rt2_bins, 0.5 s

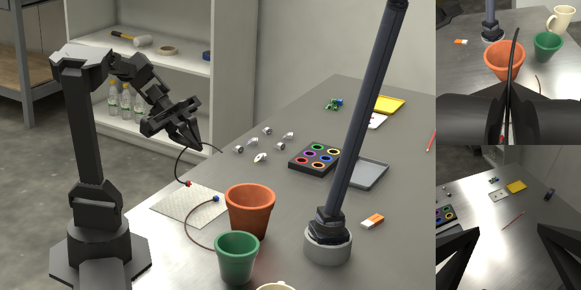R 261 -480 327, 74 9 -66, 22 -97 11, 66. L 190 244 176, -59 -52 -62, -59 80 -11, 0. Camera -1068 473 807, 88 -19 -44, -20 -98 2

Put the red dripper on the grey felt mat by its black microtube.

0 128 128 128 128 128 128 0 117 138 83 136 120 127 255
